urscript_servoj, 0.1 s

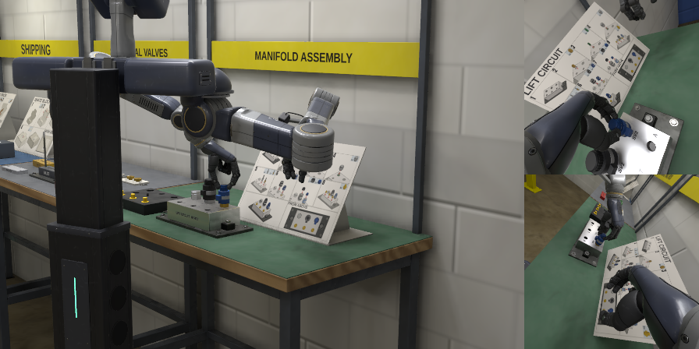R joints 94 81 -79 110 109 -75 -40, 374 -315 199, -1 0 -100, 59 81 0, 43, tips 15 18 124, 24 75 125, 6 76 125, -10 40 66, -22 39 59. L joints 21 106 -114 100 82 -31 33, 454 -38 134, 0 0 -100, -57 82 0, 17, tips 16 -32 124, 23 -64 125, 6 -64 125, -10 -41 57, -21 -41 52. Torso joints 664. Base. Camera -1443 -1138 571, 88 45 -18, 45 -89 0
servoj([1.6426, 1.4224, -1.3715, 1.9119, 1.9031, -1.3079, -0.6963]) # right
rq_move(142) # right
set_thumb([0.015, 0.018, 0.124]) # right
set_index([0.024, 0.075, 0.125]) # right
set_middle([0.006, 0.076, 0.125]) # right
set_ring([-0.010, 0.040, 0.066]) # right
set_little([-0.022, 0.039, 0.059]) # right
servoj([0.3609, 1.8514, -1.9827, 1.7508, 1.4305, -0.5379, 0.5729]) # left
rq_move(209) # left
set_thumb([0.016, -0.032, 0.124]) # left
set_index([0.023, -0.064, 0.125]) # left
set_middle([0.006, -0.064, 0.125]) # left
set_ring([-0.010, -0.041, 0.057]) # left
set_little([-0.021, -0.041, 0.052]) # left
set_torso([0.664])
set_base([0.000, 0.000, 0.0000])

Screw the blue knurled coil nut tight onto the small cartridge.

servoj([1.6406, 1.4244, -1.3698, 1.9121, 1.9039, -1.3081, -0.6934]) # right
set_little([-0.021, 0.039, 0.058]) # right
servoj([0.4267, 1.7066, -1.8505, 1.6656, 1.6944, -0.6306, -0.0134]) # left
rq_move(248) # left
set_thumb([0.015, -0.038, 0.122]) # left
set_index([0.023, -0.061, 0.124]) # left
set_middle([0.006, -0.059, 0.123]) # left
set_ring([-0.011, -0.042, 0.056]) # left
set_little([-0.021, -0.040, 0.052]) # left
set_base([0.000, 0.000, 0.0002])
